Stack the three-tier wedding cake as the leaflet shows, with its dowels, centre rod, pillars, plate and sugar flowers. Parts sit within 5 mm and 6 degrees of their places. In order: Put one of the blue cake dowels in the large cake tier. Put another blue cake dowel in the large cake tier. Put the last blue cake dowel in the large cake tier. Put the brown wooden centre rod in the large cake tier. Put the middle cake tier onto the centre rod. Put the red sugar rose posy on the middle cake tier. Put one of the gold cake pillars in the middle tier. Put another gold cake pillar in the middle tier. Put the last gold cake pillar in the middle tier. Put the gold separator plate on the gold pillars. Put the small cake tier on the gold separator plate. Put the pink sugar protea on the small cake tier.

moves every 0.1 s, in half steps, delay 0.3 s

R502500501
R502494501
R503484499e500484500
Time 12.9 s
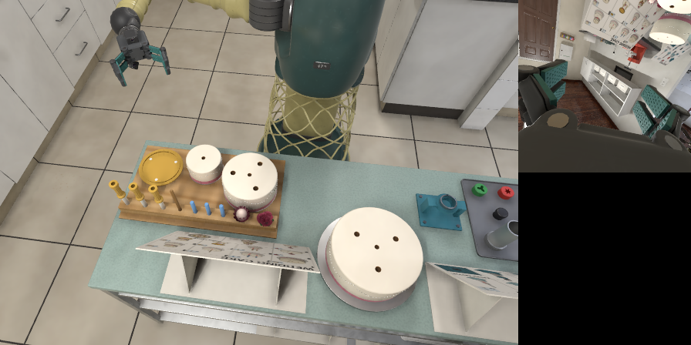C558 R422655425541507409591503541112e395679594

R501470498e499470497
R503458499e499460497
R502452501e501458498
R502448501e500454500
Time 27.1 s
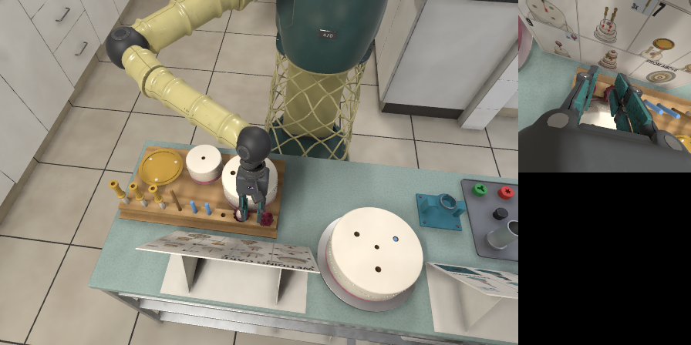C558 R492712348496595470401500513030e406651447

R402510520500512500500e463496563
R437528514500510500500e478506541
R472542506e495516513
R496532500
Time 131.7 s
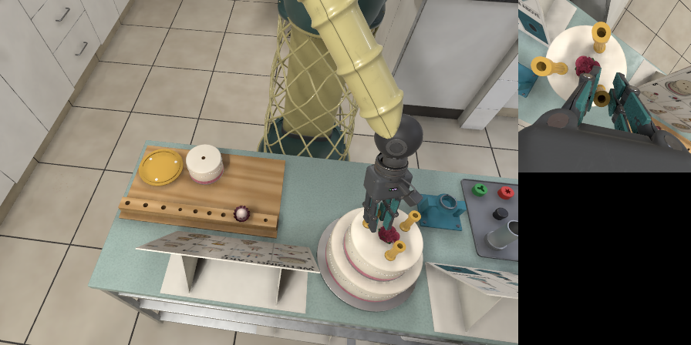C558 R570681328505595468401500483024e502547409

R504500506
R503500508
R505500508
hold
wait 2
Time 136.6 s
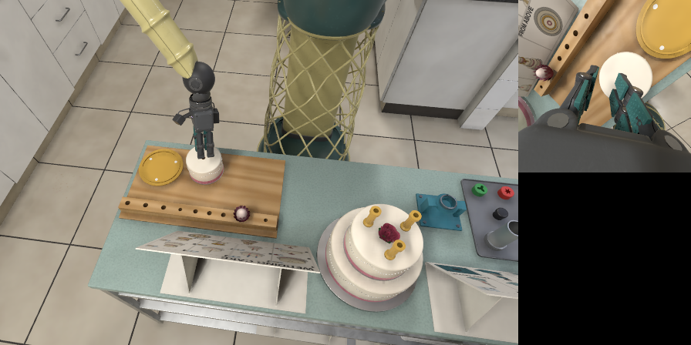C558 R457709400496594467469530590031e399561466

R413532554498530493500e458544604
R418534552498530493500e463544602
R420540551498530493500e470550596
R443548538498526493500
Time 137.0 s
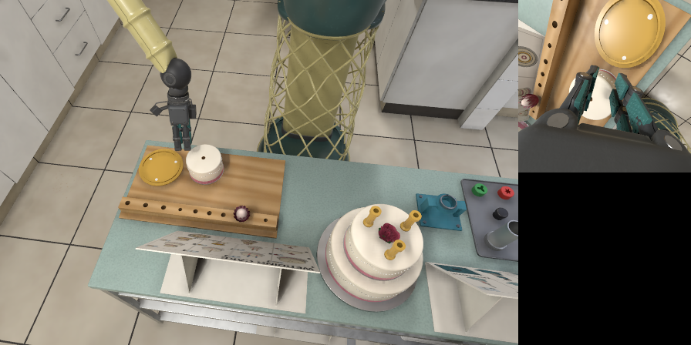C558 R434717414494594467494533594031e386570489

R470556523498522495500
R489536506498514499500
hold
R503496499500500500500
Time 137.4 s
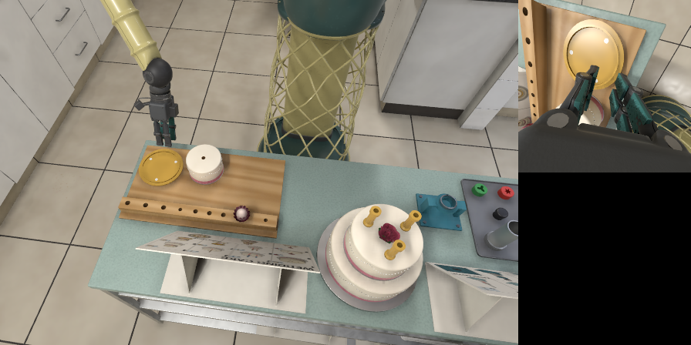C558 R419724423493594467514534593031e380580508

hold
hold
hold
hold
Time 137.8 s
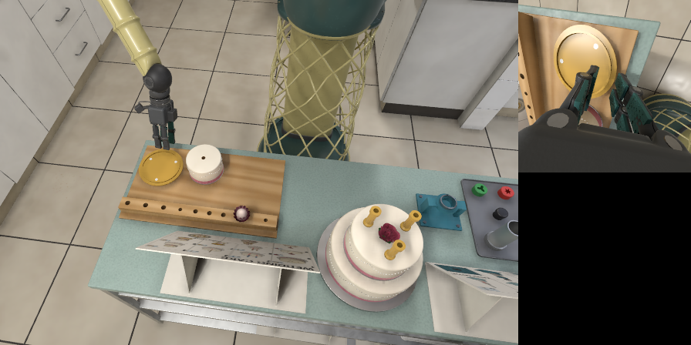C558 R417731425492594467522534591031e379585510

R503500499
hold
R503498499
hold
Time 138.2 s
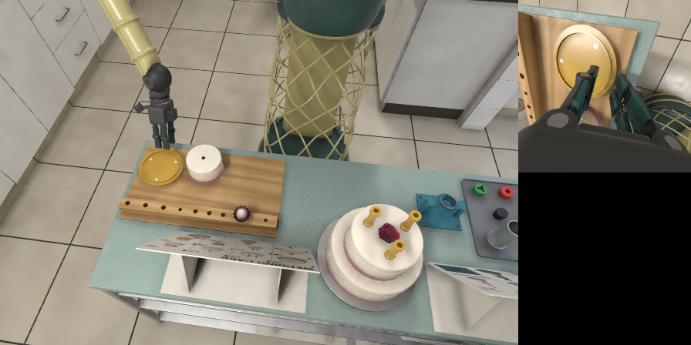C558 R416731425492594467522534591031e379585510

hold
R503516499
R503530499
R501536498
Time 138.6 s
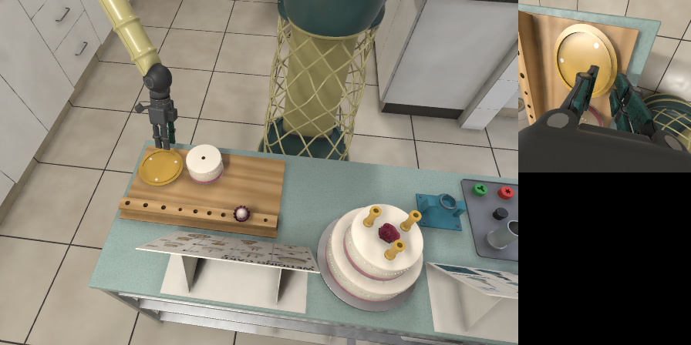C558 R417731425492594467522534591031e379585509

R499530497
R500524500
R503518503
R502510501
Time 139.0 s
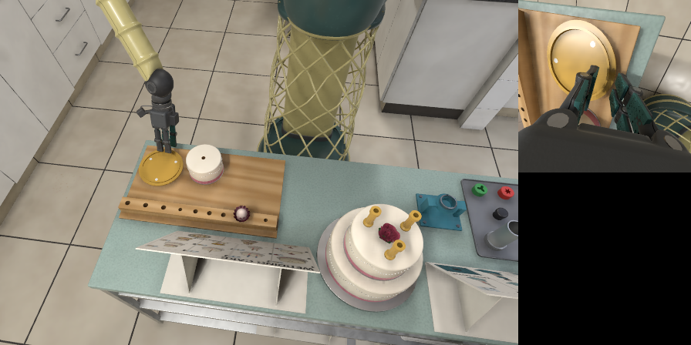C558 R417736424492594467522534591031e379588505

hold
hold
hold
hold
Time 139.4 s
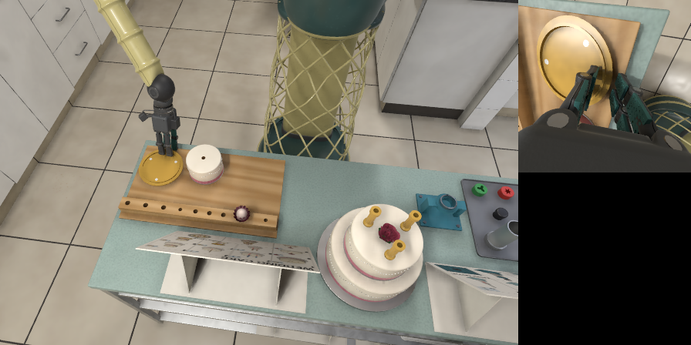C558 R417740424492594467522534591031e379591503

hold
R502498501
hold
hold
R500498500500500500469
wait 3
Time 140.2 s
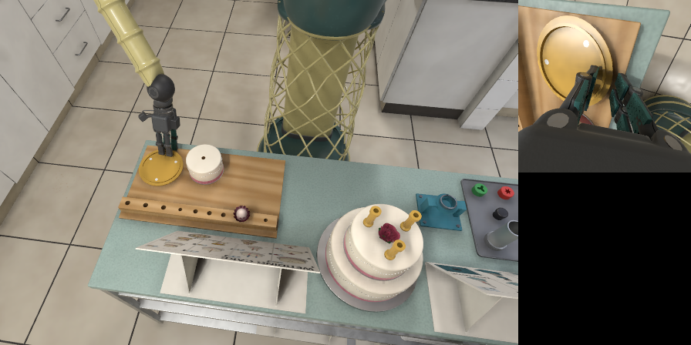C558 R417740424492594467522534591031e379591503

hold
hold
R502478501
R504452500e496478533
R510426495e491490567
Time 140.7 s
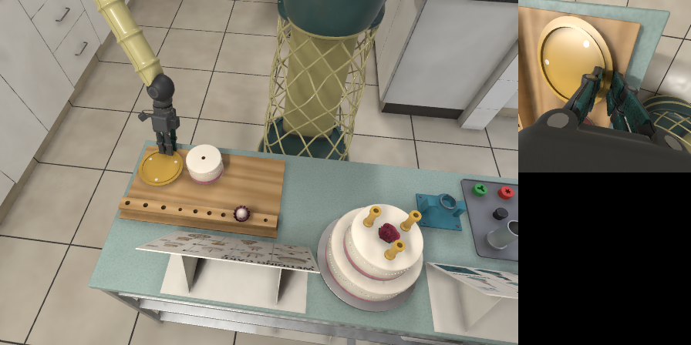C558 R417740424492594467522534591019e379591504

R517410494e488512598
R536406484e493504568
R552414475e503474503
R569430464e510456450
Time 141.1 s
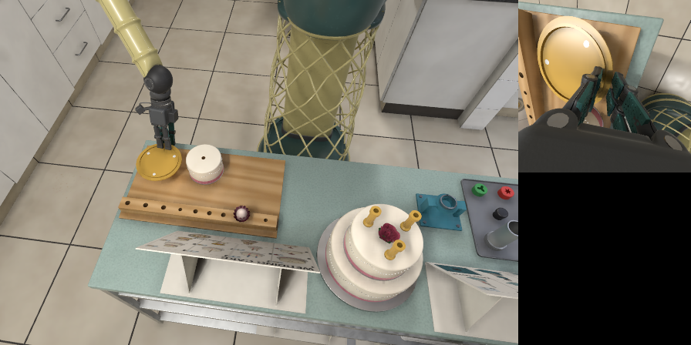C558 R418729424492594467522534591019e378588511

R585446458e513450421
R594456457e520458403
R596462456500498500500e527464397
R596466456e530470400
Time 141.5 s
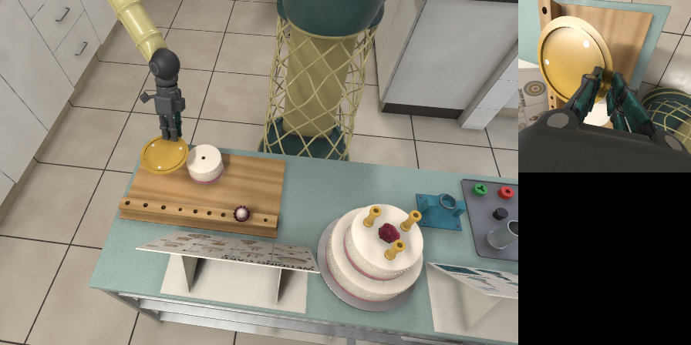C558 R430712418492594467522534591019e378584515

R592468456
R589468457
R591468458
R594466455
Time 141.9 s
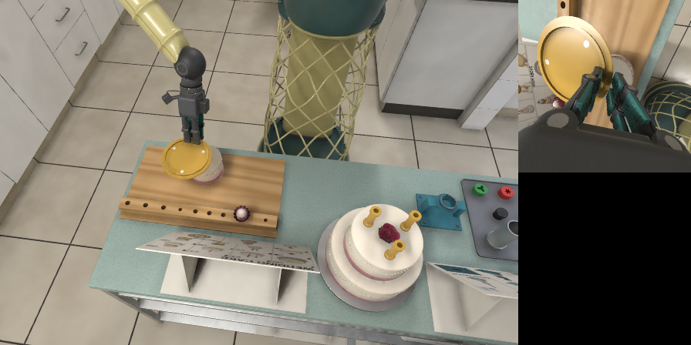C558 R451704409492594467522534592019e384575493

R596468457e551480412
R594466455e554480416
R589468457e559478420
R589468457e562476423
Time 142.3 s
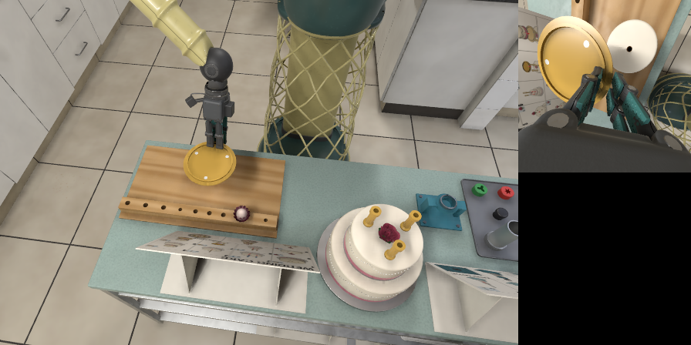C558 R470697399492594467522534592019e394568471

R594466457e565478424
R594466455e568478428
R594468457498498499500e571480433
R591468458e573482438
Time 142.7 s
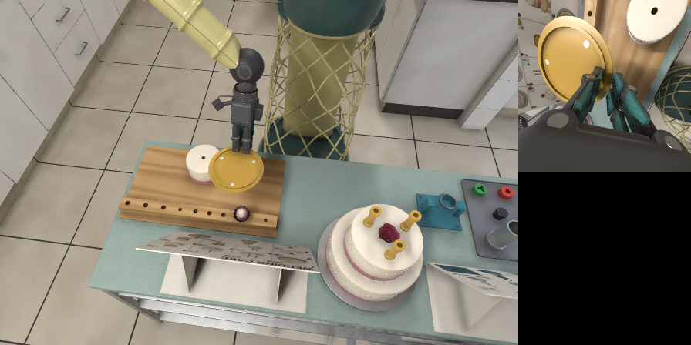C558 R488691391492594467522534592019e407563452

R589468457e571484444
R592468456e575484445
R594468457e578482448
R594466457e576486452
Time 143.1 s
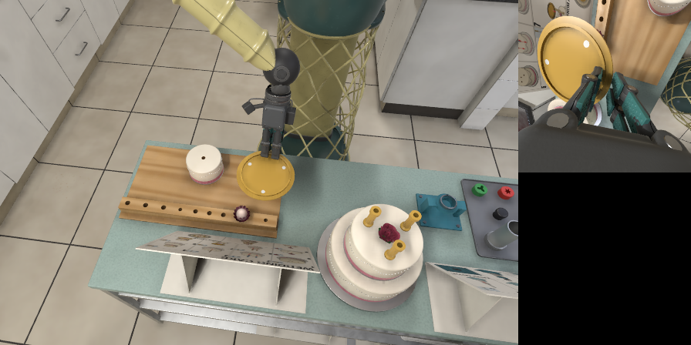C558 R511683380492594467521534592019e423558437

R592466456e577488457
R592468456e575490460
R591468458500498500500e574494462
R591468458
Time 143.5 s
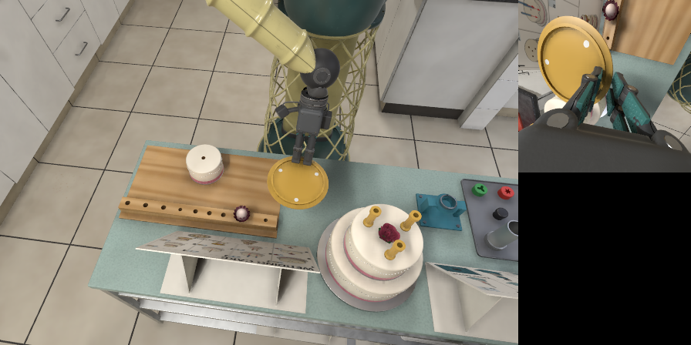C558 R531676371492594467521534592019e440555425

R589472459
R570490467
R547508477
R521510489
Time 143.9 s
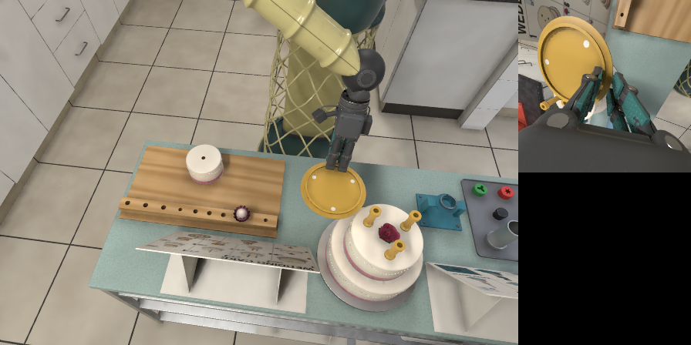C558 R551670361492594468520533592019e457553417

hold
hold
hold
R524500488497500501500
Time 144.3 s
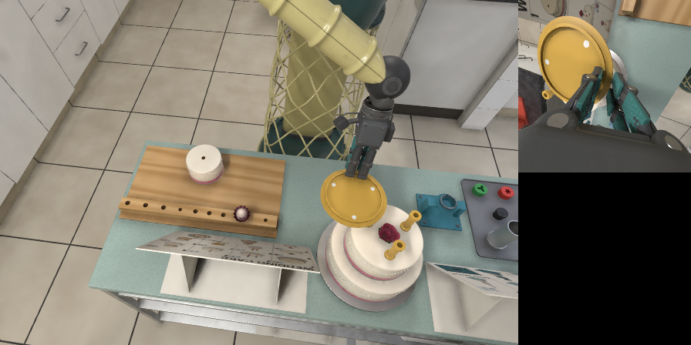C558 R560670357492594468520533592019e468555412

R549502472
R568504462498498499500
R577502457
R576502458
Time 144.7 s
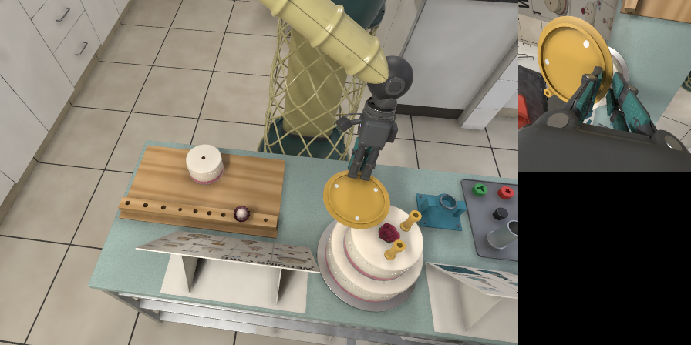C558 R561670356493594467520534592019e469555411

R571502461496500499500
R551510473
R529516485
R508516495498498499500
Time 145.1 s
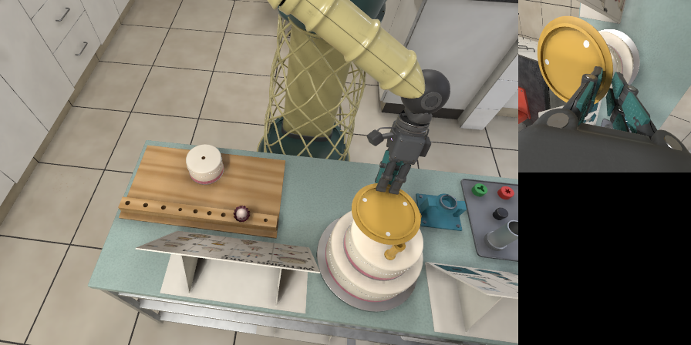C558 R579671346493594467520534592019e484559406

R500512500
R499510502
R502510501
R502508501
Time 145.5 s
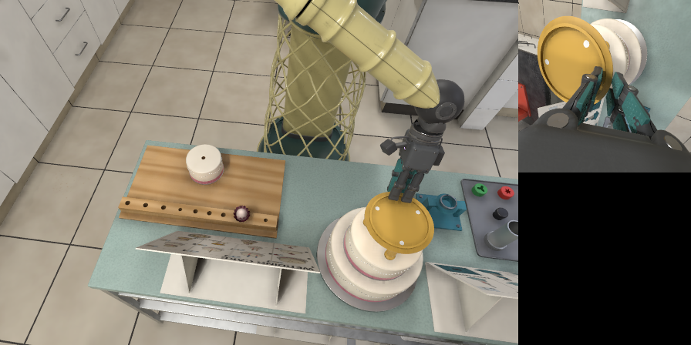C558 R585674343493594466519535592019e491563404

hold
hold
hold
hold
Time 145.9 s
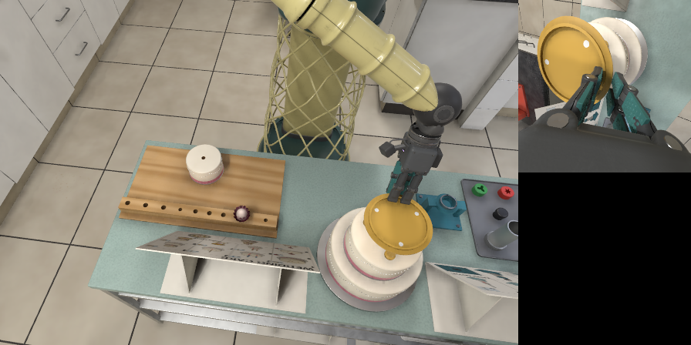C558 R585676343493594465519535592019e491564403

hold
R499500502
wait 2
R500500500
hold
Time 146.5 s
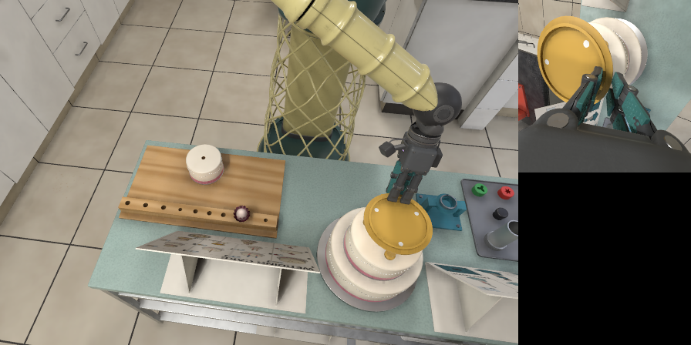C558 R585676343493594465519535592019e491564403

R500500500500500500514
R500500500500500500512
hold
hold
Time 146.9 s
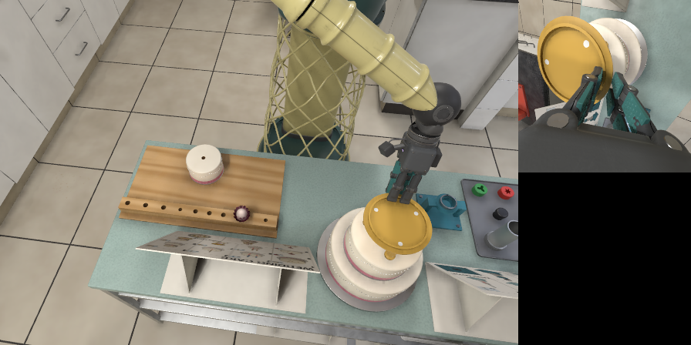C558 R585676343493593465519535592019e491564403

hold
hold
hold
hold
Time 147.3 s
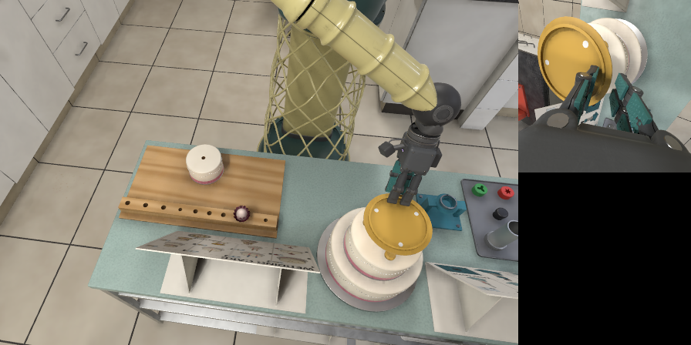C558 R585676343493594465519535592031e491564403

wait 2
R497476503496496500540
R486456508492492503540
R458472525486486508540e463462518
R432504543484480509540
R417524549484478509540
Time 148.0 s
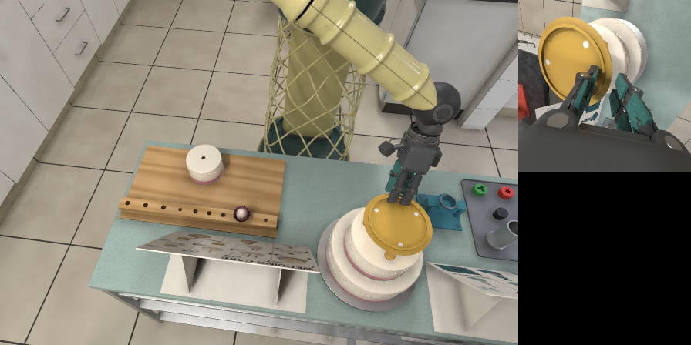C558 R584676343493593465519536592031e490563404

R412530552486476509500
R413534552489476511500
R415534553492474510500
R413534552494474510500
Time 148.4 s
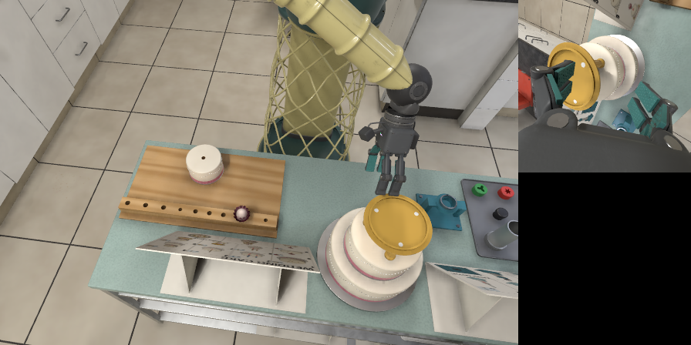C558 R571673351494588453503548588108e480555408

R411534554495474509500e423506528
R413534552499474508500e419508531
R413534554501474509500e422506535
R415532553503474510500e428500537
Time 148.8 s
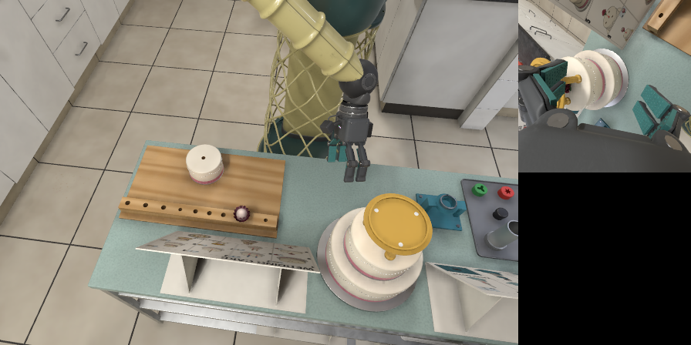C558 R555680361497584446485553583112e465553413

R415534553505472510500e431498540
R413534552506472511500e435494541
R413534554509474510500
R415532555512474509500
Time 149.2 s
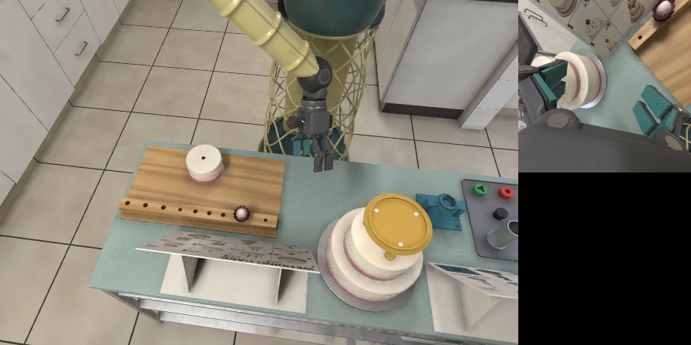C558 R533688374504583445463553577112e448555421

R415532553514474509500
R415534553515474510500
R413534552518476509500
R413534552520476510500
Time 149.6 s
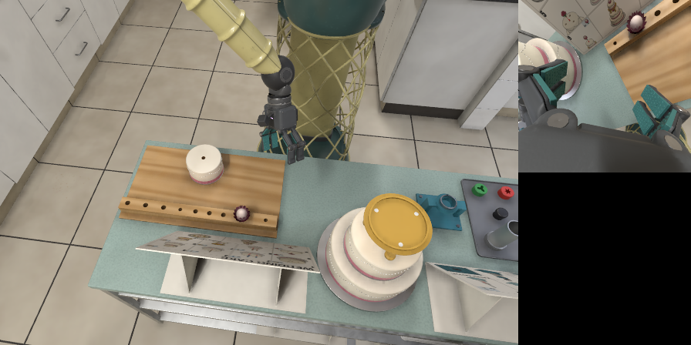C558 R517695384508586450446546570112e434553430

R413532552522476510500
R415532555524478509500
R415532553526480510500
R413532552526480510500
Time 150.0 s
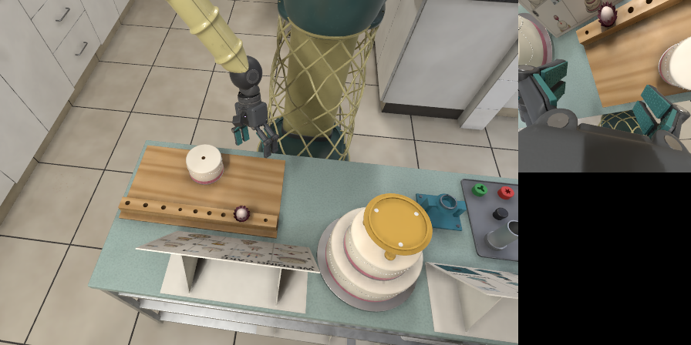C558 R495703397511592463428533561112e430547437

R413534552527480508500
R417538549529480509500
R428542543531482510500
R452550529527484508500
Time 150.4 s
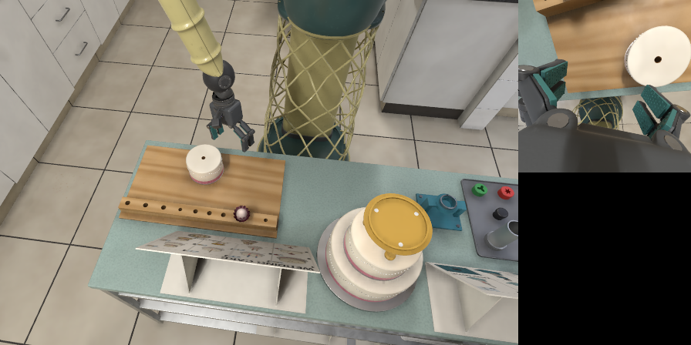C558 R476710409510598482417518552112e439539435

R478550513521488508500
R492532505512494507500
R498510499
hold
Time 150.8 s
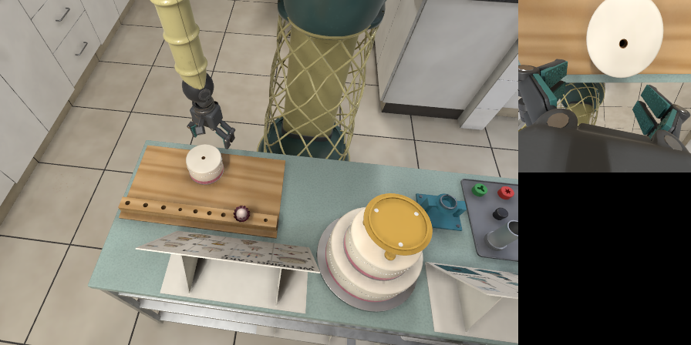C558 R461720419507600503410505543112e455542423

R502500501500500500500
R500504500
R496518499
R494534498
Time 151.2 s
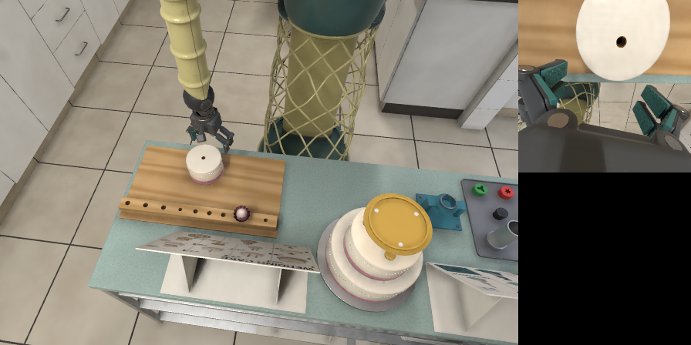C558 R460724420504600509408500540112e463547417

R496550499
R498558499
R497552492
R494536487
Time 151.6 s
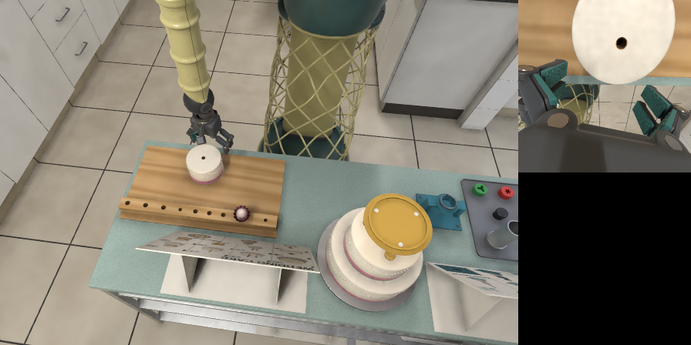C558 R459728419504600509408500540112e462550416

R495518485
R496506488
R497500490
hold
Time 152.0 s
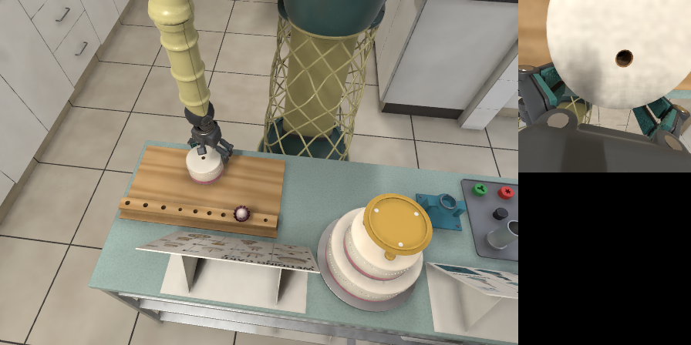C558 R458739418504600509408500540112e459561413

R500498500
hold
hold
hold
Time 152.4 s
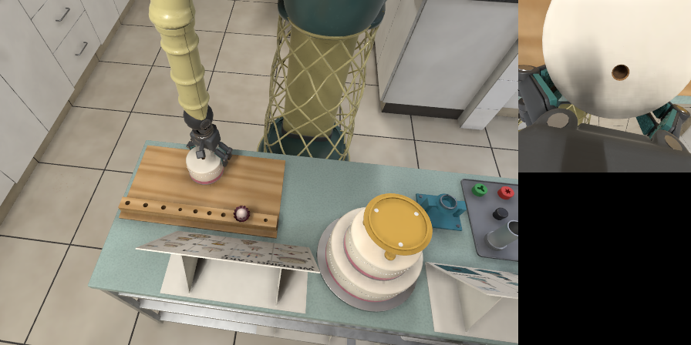C558 R458740416504600509408500540112e460562412

R500500500500500500460
R500500500500500500460
R500500500500500500460
hold
R502500501
